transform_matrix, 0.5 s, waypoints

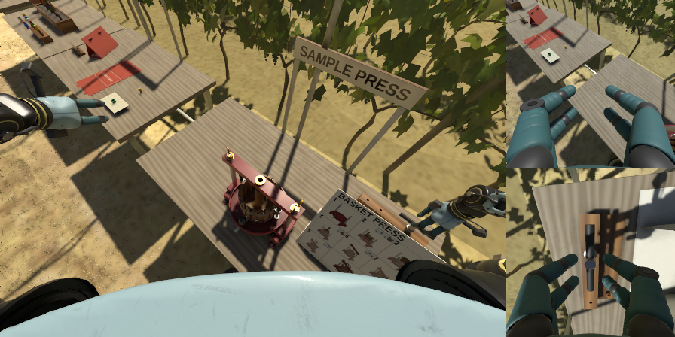R 278 -622 138, 0 0 -100, -64 76 0, 34, tips 19 -25 131, 19 25 131, -19 25 131, -19 -25 131. L 521 398 480, 77 1 -64, 0 -100 0, 40, tips 19 28 131, 19 -28 131, -19 -28 131, -19 28 131. Base. Camera 120 -4 826, 52 -2 -85, -5 -100 0
right matrix: -0.764 -0.645 0.000 0.278 -0.645 0.764 0.004 -0.622 -0.003 0.003 -1.000 0.138; gripper: 0.034; thumb: 0.019 -0.025 0.131; index: 0.019 0.025 0.131; middle: -0.019 0.025 0.131; ring: -0.019 -0.025 0.131
left matrix: 0.643 0.003 0.766 0.521 -0.001 -1.000 0.005 0.398 0.766 -0.004 -0.643 0.480; gripper: 0.040; thumb: 0.019 0.028 0.131; index: 0.019 -0.028 0.131; middle: -0.019 -0.028 0.131; ring: -0.019 0.028 0.131
base: 0.000 0.000 0.000

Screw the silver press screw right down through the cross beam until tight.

right matrix: -0.765 -0.645 0.000 0.278 -0.645 0.765 0.002 -0.621 -0.002 0.001 -1.000 0.109; gripper: 0.019; thumb: 0.019 -0.017 0.131; index: 0.019 0.017 0.131; middle: -0.019 0.016 0.131; ring: -0.019 -0.016 0.131
left matrix: 0.642 -0.005 0.766 0.521 -0.002 -1.000 -0.004 0.399 0.766 0.001 -0.642 0.480; gripper: 0.039; thumb: 0.019 0.027 0.131; index: 0.019 -0.027 0.131
